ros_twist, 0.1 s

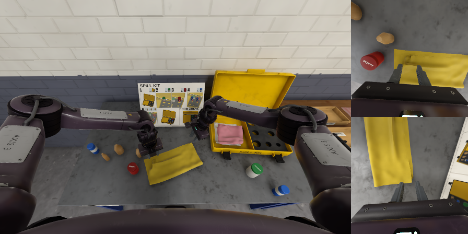R 530 -104 92, -4 25 -97, 93 35 5, 30. L 428 121 94, 0 0 -100, 37 -93 0, 38. Base. Head 0 52. Camera 134 0 798, 62 0 -79, 0 -100 0

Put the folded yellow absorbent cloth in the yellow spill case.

right_twist: {linear: {x: -0.008, y: -0.001, z: -0.001}, angular: {x: 0.00, y: 0.01, z: -0.09}}
right_gripper: {position: 0.033}
left_twist: {linear: {x: 0.000, y: 0.000, z: 0.000}, angular: {x: 0.00, y: 0.00, z: 0.00}}
left_gripper: {position: 0.038}
cmd_vel: {linear: {x: 0.000, y: 0.000}, angular: {z: 0.00}}
head: {pan: 0.00, tilt: 0.00}
